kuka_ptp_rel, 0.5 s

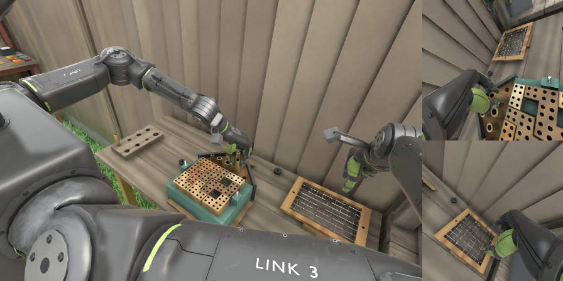R joints -48 114 36 87 104 -40 4, 541 -436 190, -1 0 -100, 99 16 -1, 24, tips 15 20 124, 15 74 126, 6 44 74, -10 40 66, -22 39 59. L joints 97 4 -109 86 67 -44 53, 495 -141 120, 2 -1 -100, -71 70 -2, 11, tips 15 -32 124, 24 -56 126, 6 -59 125, -10 -43 56, -22 -42 50. Torso joints 447. Base. Camera 35 -377 593, 63 48 -60, 61 -79 1

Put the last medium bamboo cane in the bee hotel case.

R: GRIP(24.2)
L: PTP_REL {A1 -0.54, A2 -0.41, A3 -1.68, A4 -0.35, A5 -1.20, A6 1.50, A7 1.30}
L: GRIP(0.0)
